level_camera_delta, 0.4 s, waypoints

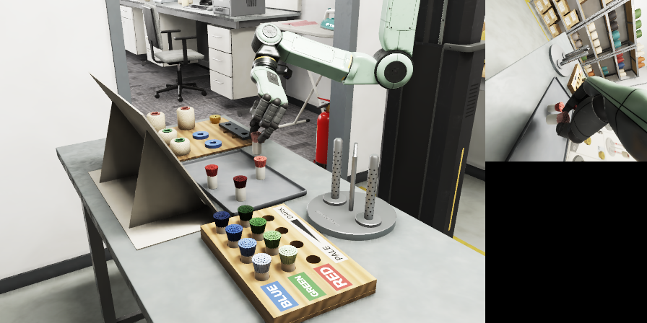R 30 403 1111, -41 89 -21, 41 -3 -91, 11, tips 19 33 148, 21 75 150, 8 52 81, -13 49 72. Camera 504, -1 40 92, 100 2 0

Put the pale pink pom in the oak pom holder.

R514456425501494500489t501511497i502489497m500501496r500501496
